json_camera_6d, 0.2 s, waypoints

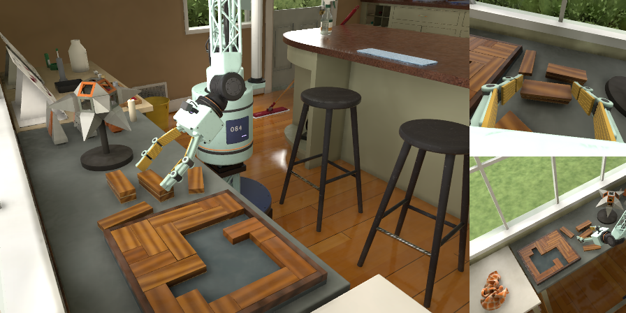R -229 51 1107, -61 77 -18, -63 -33 71, 133. Base. Camera 581, -2 -90 -44
{"arm": {"position": [-0.229, 0.051, 1.107], "rotation": [-0.485, -0.544, -0.685, -0.625, -0.332, 0.707], "gripper": 0.133}, "base": [0.000, 0.000, 0.000]}

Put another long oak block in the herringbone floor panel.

{"arm": {"position": [-0.221, 0.042, 1.085], "rotation": [-0.486, -0.515, -0.706, -0.650, -0.328, 0.686], "gripper": 0.125}, "base": [0.000, 0.000, 0.000]}
